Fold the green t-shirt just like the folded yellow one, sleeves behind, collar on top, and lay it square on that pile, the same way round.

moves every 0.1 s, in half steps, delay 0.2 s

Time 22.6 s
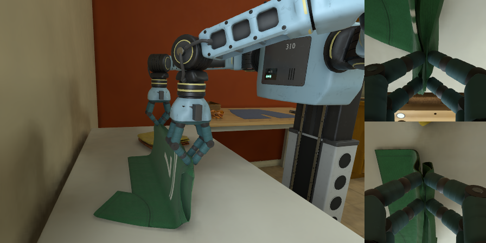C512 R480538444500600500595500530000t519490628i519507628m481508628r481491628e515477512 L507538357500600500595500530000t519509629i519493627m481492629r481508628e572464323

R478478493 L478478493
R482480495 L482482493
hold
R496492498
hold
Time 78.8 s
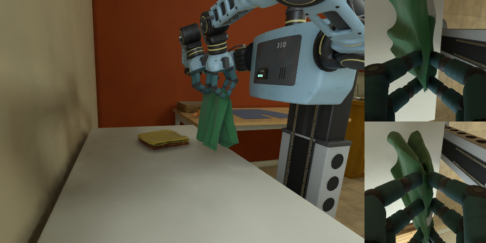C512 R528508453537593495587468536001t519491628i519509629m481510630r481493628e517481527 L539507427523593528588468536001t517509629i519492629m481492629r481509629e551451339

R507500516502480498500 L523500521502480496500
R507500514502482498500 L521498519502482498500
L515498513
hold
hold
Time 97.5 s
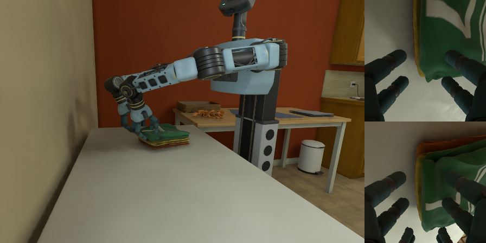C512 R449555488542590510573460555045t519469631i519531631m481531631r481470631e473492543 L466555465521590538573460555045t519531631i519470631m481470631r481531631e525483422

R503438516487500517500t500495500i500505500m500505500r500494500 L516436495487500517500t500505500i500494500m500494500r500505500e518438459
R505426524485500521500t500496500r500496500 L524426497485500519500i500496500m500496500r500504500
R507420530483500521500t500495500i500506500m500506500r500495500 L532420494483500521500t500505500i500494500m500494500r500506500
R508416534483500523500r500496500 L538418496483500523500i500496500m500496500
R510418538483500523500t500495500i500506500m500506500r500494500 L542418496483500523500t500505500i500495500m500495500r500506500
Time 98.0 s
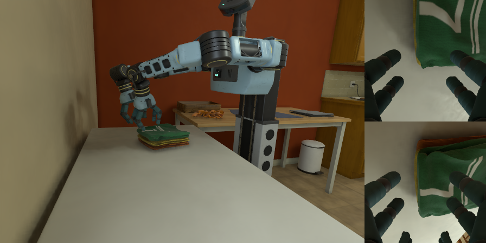C512 R449542491530595501578475558057t519463631i519536631m481536631r481464631e470486558 L469542464510595528578475558057t519537631i519463631m481463631r481536631e529471413

R510422538483500521500i500504500m500504500r500496500 L542422496485500523500i500496500m500496500r500504500
R512428537485500519500t500495500i500505500m500505500r500495500e510468574 L540428498485500521500t500505500i500495500m500495500r500505500
R510440534487500517500r500496500e511474562 L536440498487500517500i500496500m500496500
R509452528489500515500 L530452501489500515500
R507470518 L520470499
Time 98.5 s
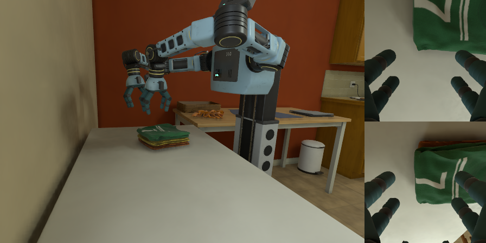C512 R450526498514598489580495560070t519457631i519543631m481543631r481457631e471480575 L476526463493598517580495560070t519544631i519457631m481457631r481543631e538458405

hold
hold
hold
hold
hold
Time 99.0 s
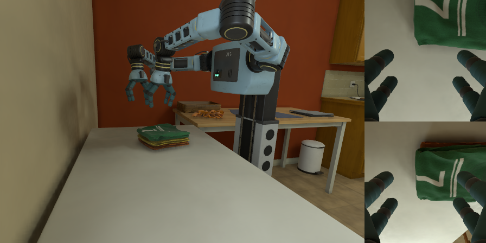C512 R451523501511598486580500560072t519456631i519544631m481544631r481456631e472479579 L478523463490598514580500560072t519544631i519456631m481456631r481544631e540455404

hold
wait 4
L504498502
hold
hold
hold
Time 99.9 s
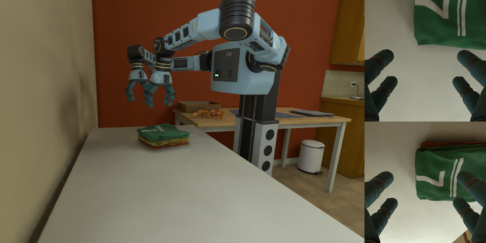C512 R451523501511598486580500560072t519456631i519544631m481544631r481456631e472479579 L479523463490598514580500560072t519544631i519456631m481456631r481544631e540455404

hold
hold
hold
hold
hold
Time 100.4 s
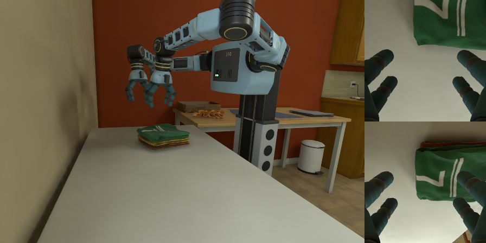C512 R451523501511598486580500560072t519456631i519544631m481544631r481456631e472479579 L479523463490598514580500560072t519544631i519456631m481456631r481544631e540455404

hold
hold
hold
hold
hold
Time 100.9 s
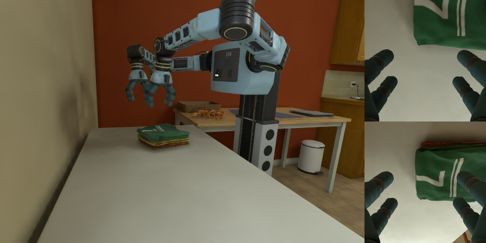C512 R451523501511598486580500560072t519456631i519544631m481544631r481456631e472479579 L479523463490598514580500560072t519544631i519456631m481456631r481544631e540455404

done
